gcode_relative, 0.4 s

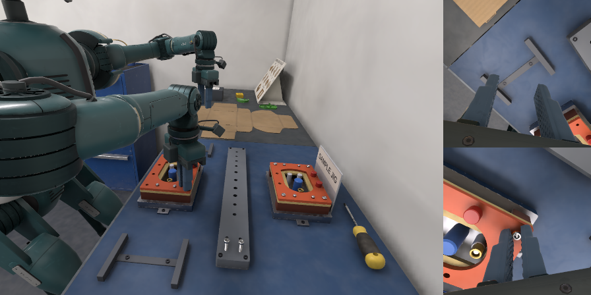R 409 -79 870, -1 0 -100, 66 -75 -1, 11. L 407 284 976, 0 0 -100, 60 -80 0, 42. Base. Camera 519 -551 1202, -5 90 -43, 100 7 4

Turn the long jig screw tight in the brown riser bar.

T1 G91 G1 X-0.1 Y0.4 Z-0.1 A0.0 B0.0 C-6.4 S0.0
